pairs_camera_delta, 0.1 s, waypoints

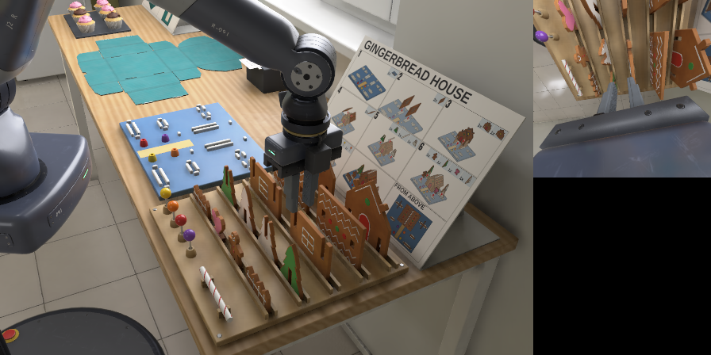R 53 36 806, -2 83 56, 83 -30 46, 22. Base. Camera 620, 1 -83 -57

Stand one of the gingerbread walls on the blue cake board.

position x=+13 y=+5 z=+7 rotation rx=+0.1 ry=+3.4 rz=+1.8 | base forward=+0 left=+0 turn_left=+0.0
